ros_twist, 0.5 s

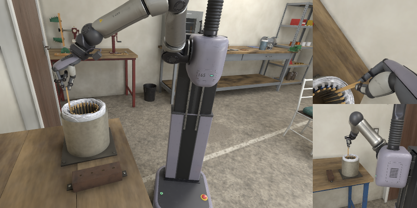R 370 -525 267, 2 -5 -100, 53 -85 6, 0, tips 12 31 104, 14 43 105, 6 37 59, -9 32 51. Base. Camera 925 -188 498, -90 -4 -43, -7 100 6

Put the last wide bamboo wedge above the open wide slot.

twist: {linear: {x: 0.000, y: 0.000, z: -0.054}, angular: {x: 0.00, y: 0.00, z: 0.00}}
gripper: {position: 0.000}
thumb: {thumb_x: 0.000, thumb_y: 0.000, thumb_z: 0.000}
index: {index_x: 0.000, index_y: 0.000, index_z: 0.000}
middle: {middle_x: 0.000, middle_y: 0.000, middle_z: 0.000}
ring: {ring_x: 0.000, ring_y: 0.000, ring_z: 0.000}
cmd_vel: {linear: {x: 0.000, y: 0.000}, angular: {z: 0.000}}
